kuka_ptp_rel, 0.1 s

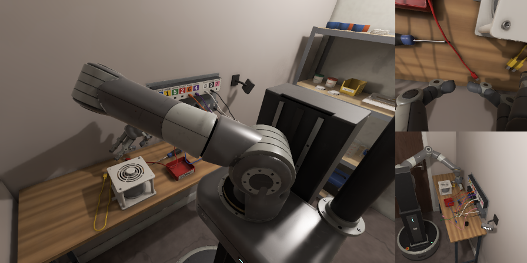R joints 52 75 -56 87 -86 -61 60, 88 -654 918, 1 -15 -99, 100 7 0, 22, tips 0 -24 158, 30 124 157, 0 22 160, -30 125 157. Torso joints 919. Base. Camera 359 144 1562, -54 -64 -55, -79 61 7

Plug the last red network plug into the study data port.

PTP_REL {A1 1.02, A2 -0.66, A3 1.54, A4 0.92, A5 3.32, A6 0.80, A7 -7.63}
GRIP(21.9)
